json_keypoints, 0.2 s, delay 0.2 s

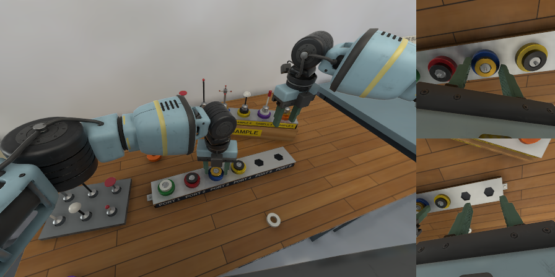R 552 -312 178, 0 -1 -100, 21 -98 1, 51. L 478 -82 54, -1 -1 -100, -20 -98 1, 51. Base. Head -8 45. Camera 167 -11 519, 70 -10 -71, -14 -99 0
{"right": {"points": [552.3, -311.2, 297.8, 544.2, -277.8, 177.5, 559.3, -347.1, 178.2]}, "left": {"points": [479.0, -81.0, 174.0, 471.1, -117.0, 54.4, 485.1, -47.3, 53.7]}, "base": [0.0, 0.0, 0.000], "head": [-0.141, 0.786]}

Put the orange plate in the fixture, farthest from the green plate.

{"right": {"points": [552.2, -310.9, 297.8, 544.2, -277.8, 177.4, 559.2, -347.0, 178.3]}, "left": {"points": [478.9, -81.0, 184.4, 471.0, -117.0, 64.7, 485.2, -47.1, 64.0]}}
